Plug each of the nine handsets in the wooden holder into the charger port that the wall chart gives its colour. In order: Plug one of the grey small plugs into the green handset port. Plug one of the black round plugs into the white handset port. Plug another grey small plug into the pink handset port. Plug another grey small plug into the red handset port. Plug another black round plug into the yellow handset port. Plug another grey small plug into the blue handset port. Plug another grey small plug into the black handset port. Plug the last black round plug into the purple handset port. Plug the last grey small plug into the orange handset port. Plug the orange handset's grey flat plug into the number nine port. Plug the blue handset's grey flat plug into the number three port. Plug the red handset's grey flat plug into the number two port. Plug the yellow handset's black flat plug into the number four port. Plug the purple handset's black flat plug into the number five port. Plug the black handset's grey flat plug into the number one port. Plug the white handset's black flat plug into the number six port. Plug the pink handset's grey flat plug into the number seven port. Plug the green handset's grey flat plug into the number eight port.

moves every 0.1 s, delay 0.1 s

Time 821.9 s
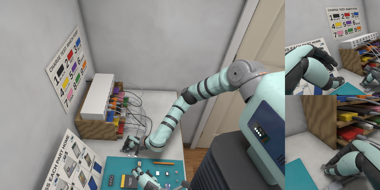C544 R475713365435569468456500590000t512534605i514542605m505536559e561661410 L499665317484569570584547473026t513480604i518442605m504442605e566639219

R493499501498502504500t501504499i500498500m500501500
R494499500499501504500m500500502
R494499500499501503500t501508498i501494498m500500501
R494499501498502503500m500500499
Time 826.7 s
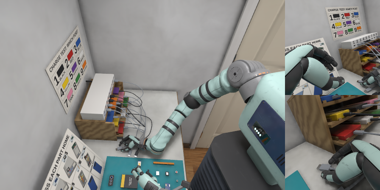C544 R472715369419550468463500593009t513524604i513554606m505537563e564665406 L499665317484569570584547473026t513480604i518442605m504442605e566639219

Rt499505500i500494500
hold
hold
Rt500504499i501494498m500500499
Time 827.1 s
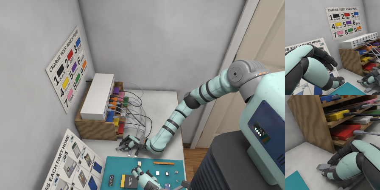C544 R472715369419550468463499593005t513527605i513552606m505537563e564665406 L499665317484569570584547473026t513480604i518442605m504442605e566639219

Rt500508497i501491496m500500497
Ri501491496
Rt500510497i502490497m500500497
Ri501491498m500500497
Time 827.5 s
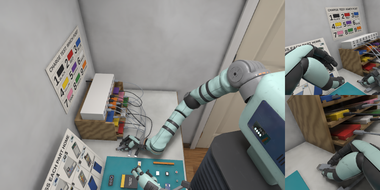C544 R472715369419550468463500593004t514527604i513550605m505537560e564665406 L499665317484569570584547473026t513480604i518442605m504442605e566639219

hold
R501498500
R500497500m500500497
R500495500t500508498i501492498
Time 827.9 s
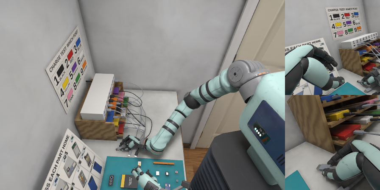C544 R472715369419550468463500593004t513527604i513550606m505537557e564665407 L499665317484569570584547473026t513480604i518442605m504442605e566639219

R501491500t500505499i501494499
R502487500
R504484499
R507482497500501499500i501495498m500500501
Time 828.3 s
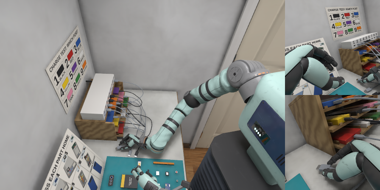C544 R473710369419550468463500593004t513527605i513550606m505537555e565664409 L499665317484569570584547473026t513480604i518442605m504442605e566639219

R513480495500503498500
R522478493501504498500
R527477493501504499500t501507498i501494498
R529476495501505499500t501508498i501493498
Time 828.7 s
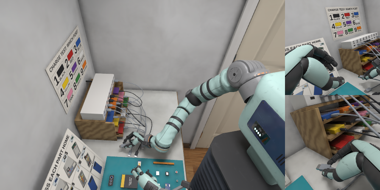C544 R481701366420553473468500595004t513527605i513550606m505537556e569665411 L499665317484569570584547473026t513480604i518442605m504442605e566639219

R529475497501506499500i501492498
R530475498500506499500t501509497m500500499e511504501
R527475499500507499500t501510497i501490497m500500498
R521474500501507498500
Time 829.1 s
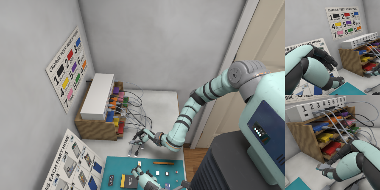C544 R493691365419555480477501597003t513528604i513551606m505537556e575666412 L499665317484569570584547473026t513480604i518442605m504442605e566639219

R513471500501507499500t501509498m500500498
R504466501501508499500
R498462503500508498500
R496462504500508498500
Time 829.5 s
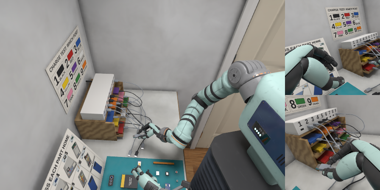C544 R496677366419558489487501599004t513528605i513550606m506537554e575669406 L499665317484569570584547473026t513480604i518442605m504442605e566639219

R494468507501508499500
R492479511501507500500
R487487515501506500500
R480491520500505500500t500508497i501492497m500501499e483491506
